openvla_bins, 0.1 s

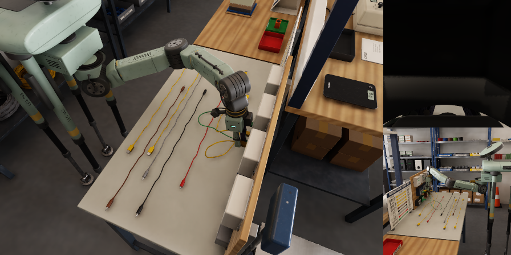R 168 45 839, 19 66 73, -37 74 -57, 16. Base. Camera 1664, 0 -61 -79

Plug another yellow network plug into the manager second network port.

128 128 128 128 128 128 60 128 128 128
